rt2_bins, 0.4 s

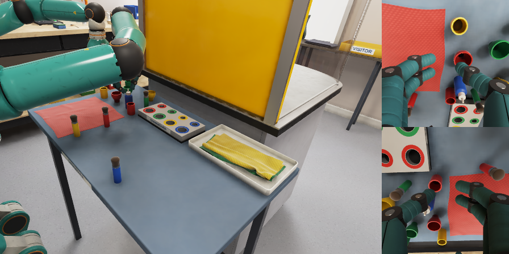R 551 -98 129, 0 -1 -100, -100 0 0, 28, tips 0 -23 146, 12 22 146, -12 22 147. L 551 83 125, -1 -1 -100, 100 1 -1, 28, tips 0 23 145, 12 -22 146, -12 -22 147. Base. Camera 82 -842 470, 65 57 -50, 69 -72 7

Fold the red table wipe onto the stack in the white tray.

0 106 138 128 128 128 128 198 128 128 128 128 128 128 128 128 128 107 137 128 128 128 128 200 128 128 128 128 128 128 128 128 128 128 128 128
